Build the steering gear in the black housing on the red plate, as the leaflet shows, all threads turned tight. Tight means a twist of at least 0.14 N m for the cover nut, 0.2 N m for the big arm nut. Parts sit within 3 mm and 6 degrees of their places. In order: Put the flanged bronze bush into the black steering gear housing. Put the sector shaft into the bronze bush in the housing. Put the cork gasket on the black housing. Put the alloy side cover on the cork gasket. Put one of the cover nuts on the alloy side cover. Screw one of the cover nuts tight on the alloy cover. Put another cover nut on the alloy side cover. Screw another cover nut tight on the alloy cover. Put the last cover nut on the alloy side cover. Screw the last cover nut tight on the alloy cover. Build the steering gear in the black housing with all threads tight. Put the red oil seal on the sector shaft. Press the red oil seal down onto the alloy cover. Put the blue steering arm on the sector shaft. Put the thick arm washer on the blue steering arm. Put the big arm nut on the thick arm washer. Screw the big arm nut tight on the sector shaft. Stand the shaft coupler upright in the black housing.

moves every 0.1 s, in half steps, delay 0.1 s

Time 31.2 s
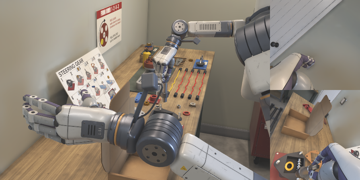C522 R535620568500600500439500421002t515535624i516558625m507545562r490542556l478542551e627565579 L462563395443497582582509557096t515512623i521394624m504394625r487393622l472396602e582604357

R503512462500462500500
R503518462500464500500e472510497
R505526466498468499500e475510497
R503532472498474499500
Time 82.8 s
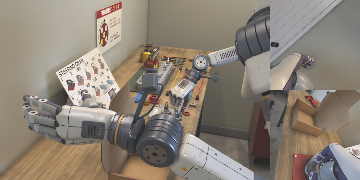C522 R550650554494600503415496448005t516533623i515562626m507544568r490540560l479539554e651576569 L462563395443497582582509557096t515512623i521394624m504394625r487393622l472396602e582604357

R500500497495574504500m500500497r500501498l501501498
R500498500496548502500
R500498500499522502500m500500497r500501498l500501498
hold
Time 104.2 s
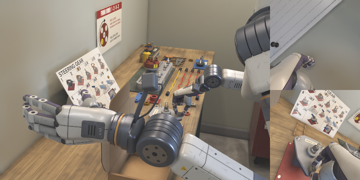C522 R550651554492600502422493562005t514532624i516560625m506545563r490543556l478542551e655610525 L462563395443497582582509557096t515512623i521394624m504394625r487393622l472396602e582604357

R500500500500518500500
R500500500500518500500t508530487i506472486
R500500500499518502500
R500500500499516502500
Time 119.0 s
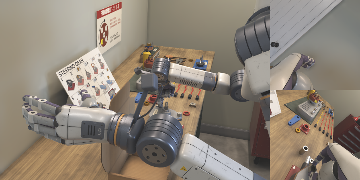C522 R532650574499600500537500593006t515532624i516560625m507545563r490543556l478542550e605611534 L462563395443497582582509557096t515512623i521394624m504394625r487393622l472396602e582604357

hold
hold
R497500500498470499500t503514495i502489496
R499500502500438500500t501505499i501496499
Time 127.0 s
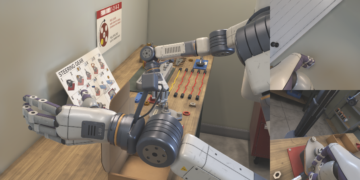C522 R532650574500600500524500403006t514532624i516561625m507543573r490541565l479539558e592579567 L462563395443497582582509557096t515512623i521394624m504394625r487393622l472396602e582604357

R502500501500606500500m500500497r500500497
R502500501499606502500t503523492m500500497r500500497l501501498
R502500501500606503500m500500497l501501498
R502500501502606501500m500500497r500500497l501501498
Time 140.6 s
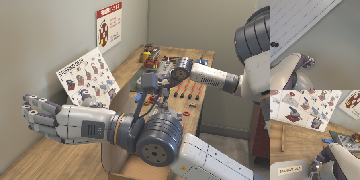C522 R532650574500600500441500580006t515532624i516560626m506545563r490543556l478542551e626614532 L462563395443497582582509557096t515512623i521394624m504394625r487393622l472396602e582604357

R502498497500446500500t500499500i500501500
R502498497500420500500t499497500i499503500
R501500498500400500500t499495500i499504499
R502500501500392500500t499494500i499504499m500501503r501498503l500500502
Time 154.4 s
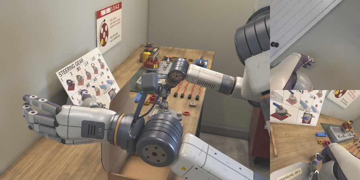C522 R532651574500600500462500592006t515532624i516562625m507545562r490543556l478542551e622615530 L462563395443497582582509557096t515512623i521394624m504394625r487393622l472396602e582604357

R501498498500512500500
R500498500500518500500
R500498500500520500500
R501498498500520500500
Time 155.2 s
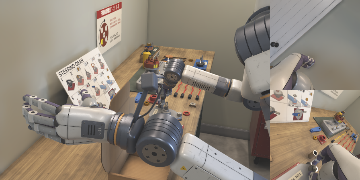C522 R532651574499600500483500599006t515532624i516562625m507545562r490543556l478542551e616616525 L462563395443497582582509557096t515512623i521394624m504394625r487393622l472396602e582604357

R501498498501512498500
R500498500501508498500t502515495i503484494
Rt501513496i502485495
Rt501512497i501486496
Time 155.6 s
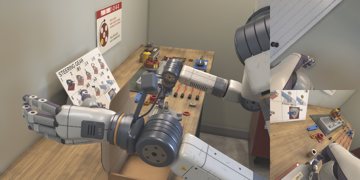C522 R532651574500600500489500599006t515532624i516562625m507545562r490543556l478542551e614617524 L462563395443497582582509557096t515512623i521394624m504394625r487393622l472396602e582604357

hold
Rt502515495i502484494
R503500500t502513496i502487496
R503500500500498500500t501504499i501495499
R503500500500494500500t500499500i500501500
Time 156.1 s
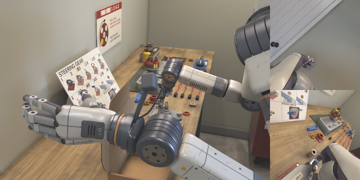C522 R532650574500600500489500599006t515532624i515562625m507545562r490543556l478542551e614617524 L462563395443497582582509557096t515512623i521394624m504394625r487393622l472396602e582604357

R501500498500490500500t500496500i500503500
R500500500500486500500t499496500i499504500
R500500500500474500500e528496523
R500500500500458500500t500498500i500502500m500500501r500500501l500500501
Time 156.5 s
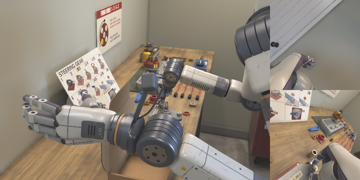C522 R532650574500600500480500598012t515528624i515566626m507545562r490543556l478542551e617616527 L462563395443497582582509557096t515512623i521394624m504394625r487393622l472396602e582604357

R500500500497430500500m500499505r500498504l501498503
R500500500497406500500t500499500m500500507r500499503l500499503
R502500501499396502500m500500507r500498506l501498505
R502500501499394502500m500500506r500499505l500499503
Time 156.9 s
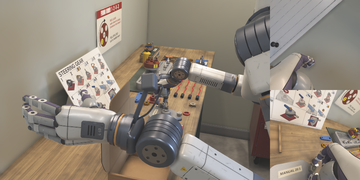C522 R532651573501600500434501575014t515527624i515567626m507544568r490541559l478540554e631610540 L462563395443497582582509557096t515512623i521394624m504394625r487393622l472396602e582604357

R499498502499392502500m500499504r500500504
R499498502499394502500m500499503r500500502l500500502
R499498502499396502500r500500502
R499498502499402502500m499500502
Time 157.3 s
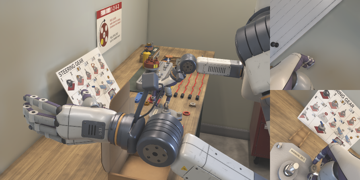C522 R532651573501600500400501510014t515527624i515567626m507543573r490541564l478539557e636596559 L462563395443497582582509557096t515512623i521394624m504394625r487393622l472396602e582604357

R499498502499400502500r500500502l501500502
R499500502497400500500
R499498502497408500500
R497498500497422500500
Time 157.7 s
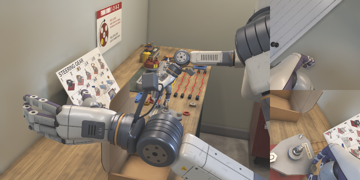C522 R532651574501600500418501443014t515527624i515567626m506543574r490541566l479539559e624590565 L462563395443497582582509557096t515512623i521394624m504394625r487393622l472396602e582604357

R498498499499448502500
R498498499499476502500
R503500500500494500500
Rt500502500i500497500
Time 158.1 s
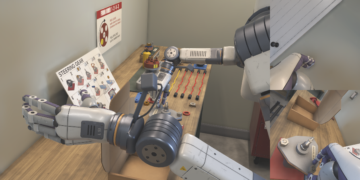C522 R532650574500600499439500421014t515527624i515567626m506543574r490541566l479539560e618589566 L462563395443497582582509557096t515512623i521394624m504394625r487393622l472396602e582604357

Rt500505500i500494500
hold
Rt500504500i500494500
Rt500501500i500498500
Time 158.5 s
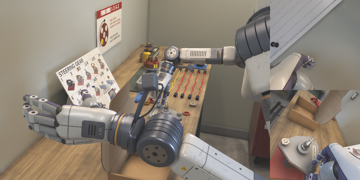C522 R532650574500600500439500421008t515530624i515563626m506543574r490541566l479539560e618589566 L462563395443497582582509557096t515512623i521394624m504394625r487393622l472396602e582604357

Rt500508498i501490497m500500499r500500499l500500499
Rt502519493i504480492m500500497r500500497l500500497
Rt504529487i506470485
Rt503529488m500500497r500500497
R500500500500520500500t503529488i504470486m501500497r500500497l501501498
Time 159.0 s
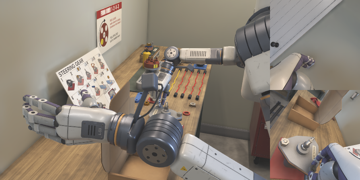C522 R532651574500600500439500421004t515532624i516560625m506543572r490540564l479539557e618589566 L462563395443497582582509557096t515512623i521394624m504394625r487393622l472396602e582604357

R500500500500546500500m501500497r500500497l501501498
R502500501500558500500t504530487i505471486m500500497r500500497l501501498
R500500503500556500500t506530487m500500497r500500497l500500498
R499500502500550500500
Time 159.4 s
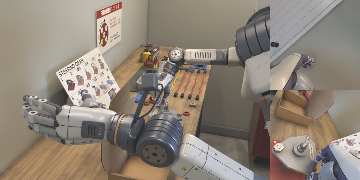C522 R532650573500600500418500443004t511533624i517559625m506544568r490540560l479540554e627591565 L462563395443497582582509557096t515512623i521394624m504394625r487393622l472396602e582604357

R499500502500542500500t509529488m500500497r500501497l500500498
R499500502502536501500e526496499
R500500503502532501500t510530487m500500497l500501498
R500500503500528500500i504472486m500501498r499501499
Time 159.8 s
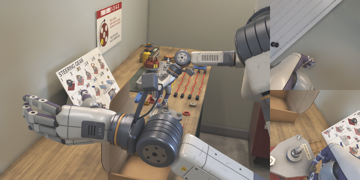C522 R532650573500600500405500468004t511533624i518559625m506544565r490541557l479541552e632590564 L462563395443497582582509557096t515512623i521394624m504394625r487393622l472396602e582604357

R500500503500524500500
R500500503500522500500
R500498503500520500500t512530487m500501499r500501499
R500498503500520500500
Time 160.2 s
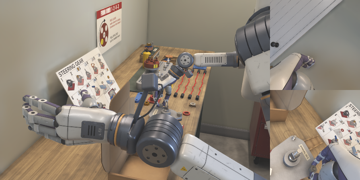C522 R532650573500600499401500485005t511532624i516559625m507545563r490542557l478541551e635591563 L462563395443497582582509557096t515512623i521394624m504394625r487393622l472396602e582604357

R500500503501520498500
R500500503501518498500
R500500503500516500500
R500500503500514500500
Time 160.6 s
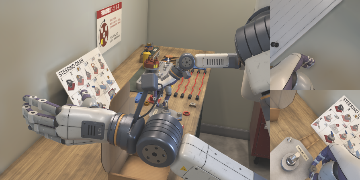C522 R532650573500600500400500497005t511532624i516559625m507545562r490543556l478541551e636592562 L462563395443497582582509557096t515512623i521394624m504394625r487393622l472396602e582604357

R502500504500514500500
R502500504501514498500t514530487i505473487
R500500503501512498500
R500500503501508498500
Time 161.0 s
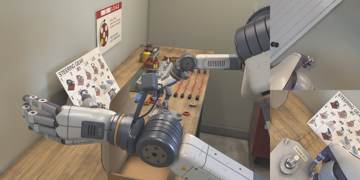C522 R532650573500600500400500506005t511532624i516559625m507545562r490543556l478541551e636594560 L462563395443497582582509557096t515512623i521394624m504394625r487393622l472396602e582604357

R503500502500504500500
hold
hold
Rt515531486
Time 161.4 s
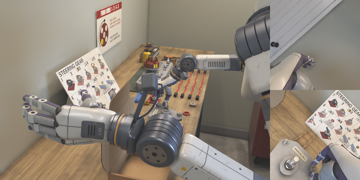C522 R532650573500600500400500508005t511532624i516559625m507545562r490543556l478541551e637594560 L462563395443497582582509557096t515512623i521394624m504394625r487393622l472396602e582604357

R502500501501504498500
R500500503501508498500
R502500501500512500500
R502500501500514500500
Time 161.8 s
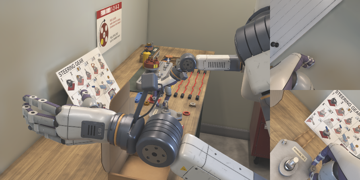C522 R532650573500600500401500512005t512532624i516559625m507545562r490543556l478541551e637594559 L462563395443497582582509557096t515512623i521394624m504394625r487393622l472396602e582604357

R502500501500512500500
Rt516531486
hold
hold
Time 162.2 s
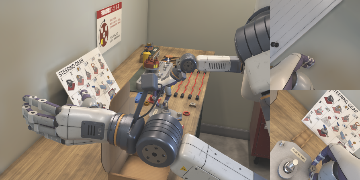C522 R532650574500600500401500517006t512532624i516559625m507545562r490543556l478541551e637595558 L462563395443497582582509557096t515512623i521394624m504394625r487393622l472396602e582604357

R502500501500488500500t511521493i502482493
R502500501500476500500t502505499i500496499
R502500501500472500500t499499500i500501500
R502500501500472500500t500497500i501503500
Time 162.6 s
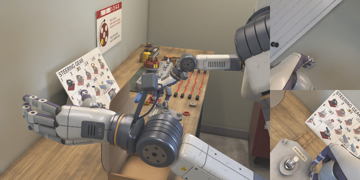C522 R532650574500600500400500504007t512531624i516561626m507545562r490543556l478541551e636593561 L462563395443497582582509557096t515512623i521394624m504394625r487393622l472396602e582604357

R502500501500466500500t500494500i500506500m500500501r500500501l500500501
R500500500500460500500t501494500i499506499m500499505r500500503l500500503
R500500500500470500500t502497500m500499506r500499503l500499503
Ri499501500m500500506r500498507l501498505
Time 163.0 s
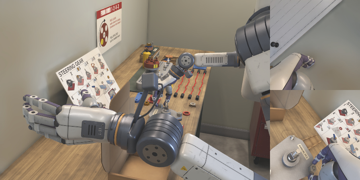C522 R532650574500600500402500480016t513525624i515568625m507544567r490542559l478541553e634590564 L462563395443497582582509557096t515512623i521394624m504394625r487393622l472396602e582604357

Rm500501504l500499503
Rt501505500i500496500m500499506r500499506l501499505
Ri500495500
Ri500495500
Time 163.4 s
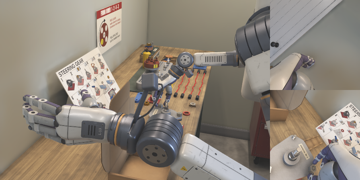C522 R532650574500600500402500480011t515529624i515565625m507543573r490540566l479539559e634590564 L462563395443497582582509557096t515512623i521394624m504394625r487393622l472396602e582604357

Rt500504500i500495500l500500501
Ri500495500
Rt500503500i500499500
Rt501509497i502489496m500500499r500500499l500500499
Rt502520492i504478491m500500497r500500497l501500497
R500500500498502499500t504529487i506470485
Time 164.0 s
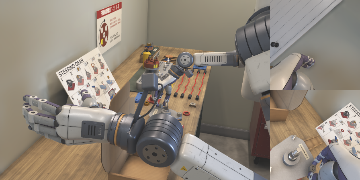C522 R532650574500600500402500480006t515532624i515561625m507543574r490540566l478539559e634590564 L462563395443497582582509557096t515512623i521394624m504394625r487393622l472396602e582604357

R501500498498510499500i506471486m500500497r500500497
R501500498500518500500m500500497r500500497l501500498
R501498498502520501500m500500497l501500498
R500498500500520500500m500500497r500500497l500500498
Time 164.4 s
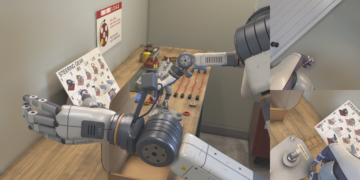C522 R532651574500600500401500488004t514533623i516561625m507544570r490540562l479539556e635591563 L462563395443497582582509557096t515512623i521394624m504394625r487393622l472396602e582604357

R500498500500520500500m500500497r500500497l500500498
R500498500500518500500
R500498500500516500500t507528488m500500497r500501497l500501498
R499500502500516500500
